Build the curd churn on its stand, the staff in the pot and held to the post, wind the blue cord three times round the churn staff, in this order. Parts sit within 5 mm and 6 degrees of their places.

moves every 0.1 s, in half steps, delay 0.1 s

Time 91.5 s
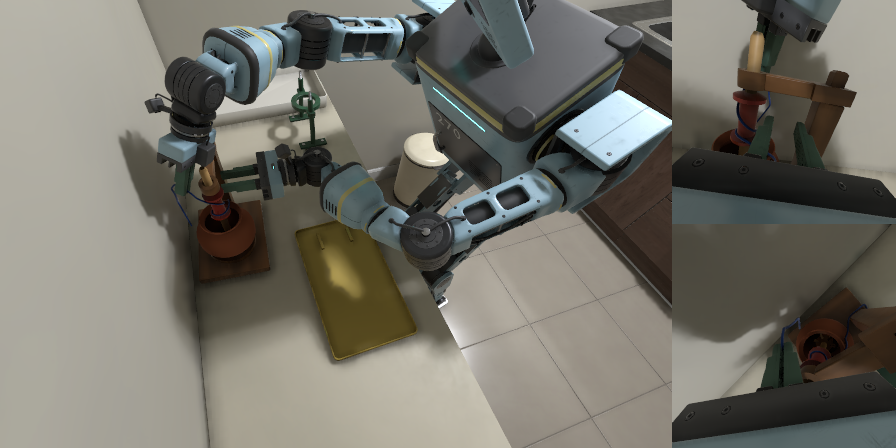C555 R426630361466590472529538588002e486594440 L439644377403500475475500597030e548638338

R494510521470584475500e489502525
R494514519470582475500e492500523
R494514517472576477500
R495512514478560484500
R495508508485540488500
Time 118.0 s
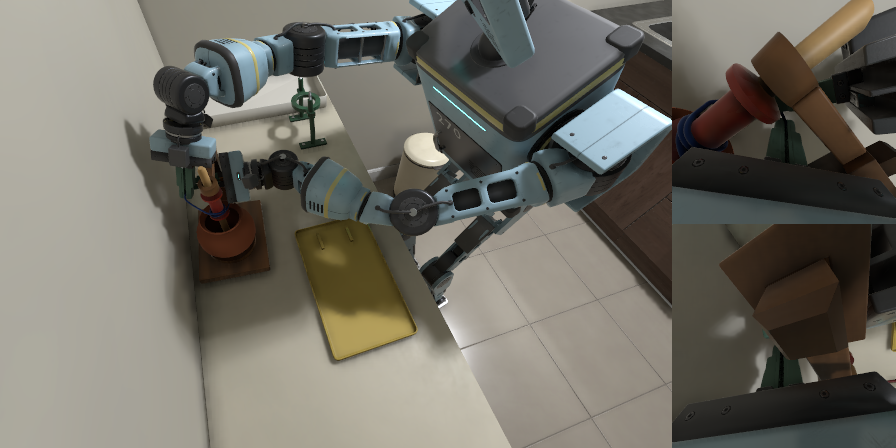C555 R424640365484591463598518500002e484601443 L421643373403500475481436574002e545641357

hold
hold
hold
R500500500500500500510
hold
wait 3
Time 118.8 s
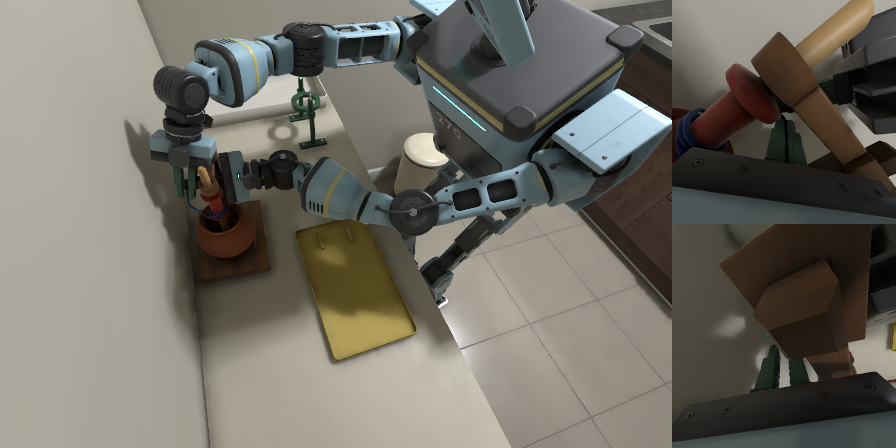C555 R424640365484591463598518500012e484601443 L421643373403500475481436574002e545641357

hold
hold
R498496500
R498492502
R497482506 L506500501496500498500
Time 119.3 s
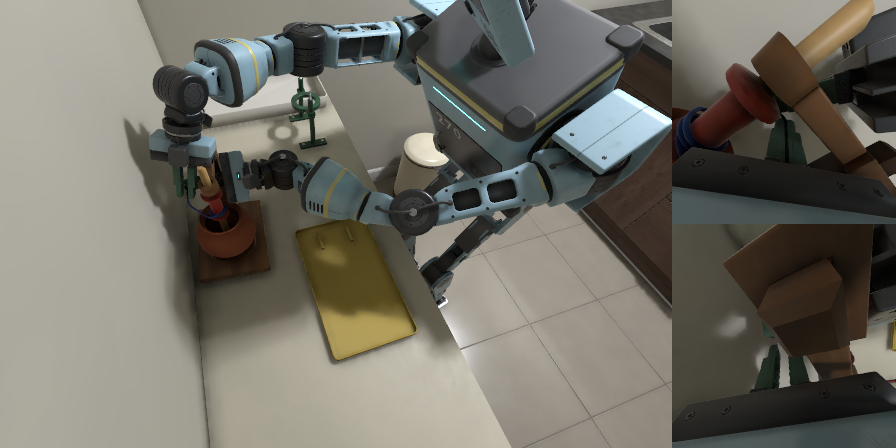C555 R424639365484591463598518500012e484601443 L421643373403500475481436574002e545641357

R495470510500498500500 L512498503490500497500
R495450514502494504500 L522496504481500494500e505506470
R497436514507488511500 L531496507473500489500
R498426516516476520500 L539496508468500483500
R503422514523462531500 L543498509465502474500
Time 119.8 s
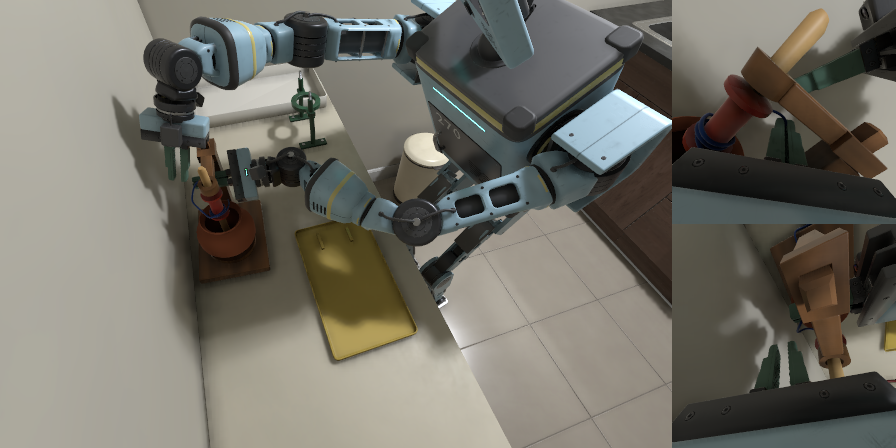C555 R423627369481592465597523508012e485596443 L426642375403502475477451584002e546642352

R507428513526448537500e506452515 L541504508463502466500
R507440513530438539500 L540508506466502458500
R507458511530430535500 L540510504471500455500
R509472509529426531500 L540512498475500453500
R509482507529422527500 L537512490485500454500
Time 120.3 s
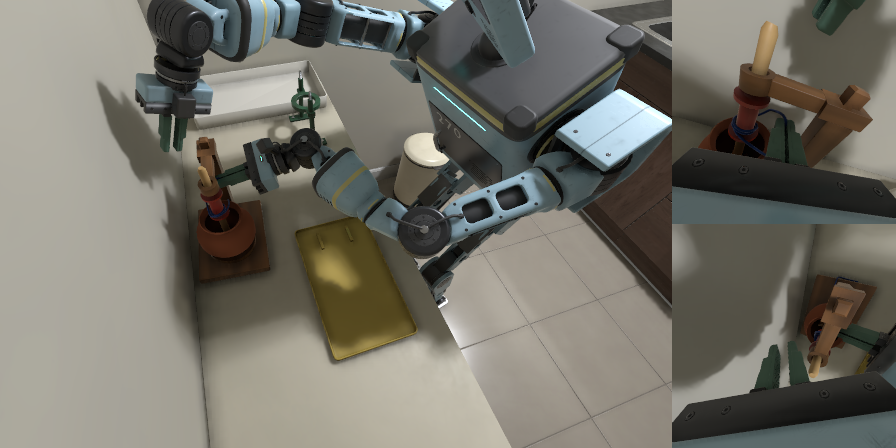C555 R425611372466590474559543569012e486585447 L439644376409531472468492594002e546637342

R510488505530420523500 L534514481494500457500
R512492503532420523500e499490510 L527512475498502466500
R512494503530420523500e498490516 L521510468495506473500
R512494503526418523500e494494519 L514508465490512483500
R512496501522418522500 L508506465485516492500
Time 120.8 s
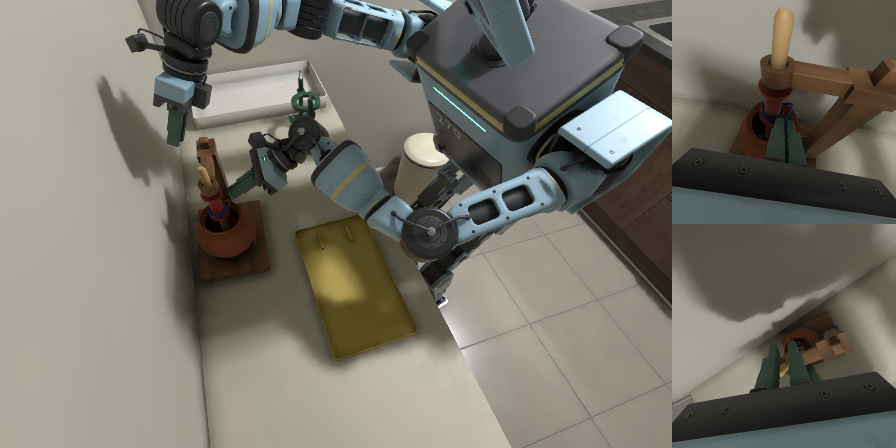C555 R428609373465590473493526596012e485583450 L446646370420554472471506595002e546632337

R513502495512418521500 L505504470484516496500
R513508493504416519500 L503504474486514499500
R513512491498414516500 L501502486492510499500
R515512490492412515500e485530527 L501500494
R519514488490412515500e488532517
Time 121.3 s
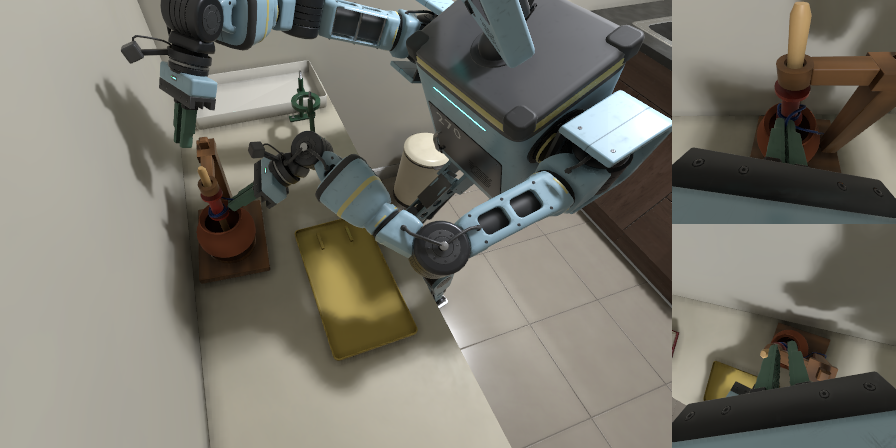C555 R432610372477586454423512562012e482588459 L447648364419553476483517597002e550632329

R519512492490412515500e492532499
R519512492492414515500e498524478
R519514494493418513500e504518464
R517512496493436509500e506510462
R510506497495460508500
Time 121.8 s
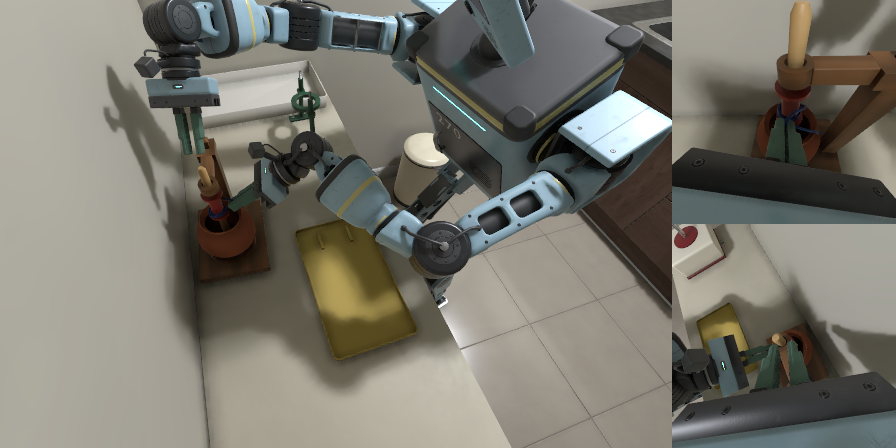C555 R437613370509580441401503488012e480595457 L447648364419553476483517597002e550632329

R506504499497480506500 L500500500
hold
hold
hold
hold
R498500500502500500521
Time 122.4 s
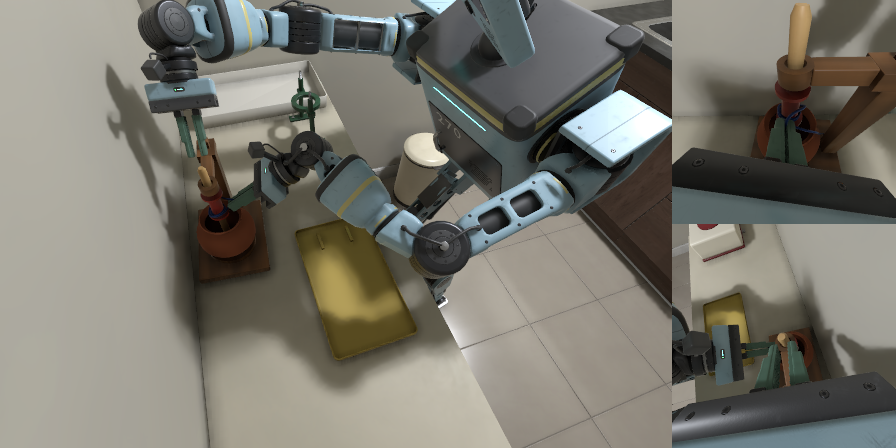C555 R438614369515580441403500475012e481595453 L447647364419553476483517597002e550631329

R500502498
R503504494
R505508492
R505510490
R503512488
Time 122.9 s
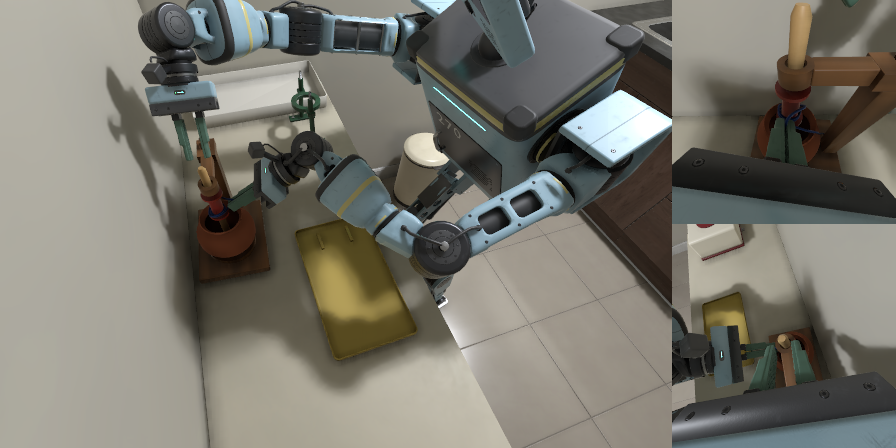C555 R438615368515580442403500475029e481595452 L447648364419553476483517597002e550631329

R504518484
R506524483
R506528483
R504526482
R503520486
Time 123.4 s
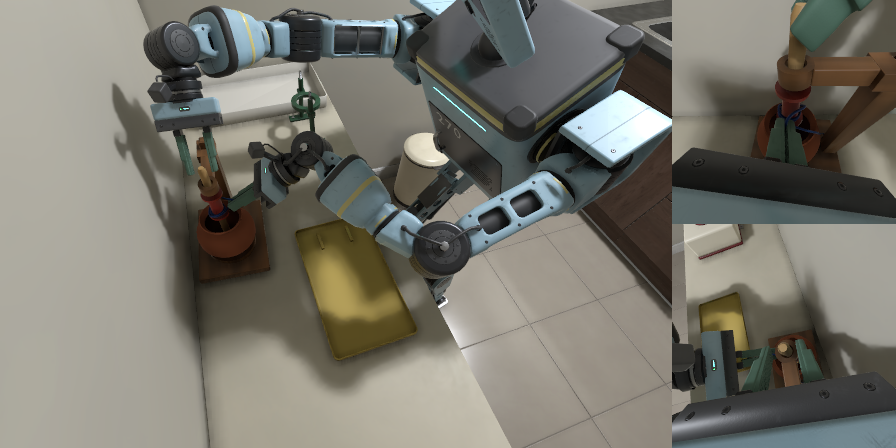C555 R439621364515580442403500475033e481598451 L447648364419553476483517597002e550631329

R503512490
R500506496
R500502498
hold
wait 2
R500500500500500500466 L502502496496502502500
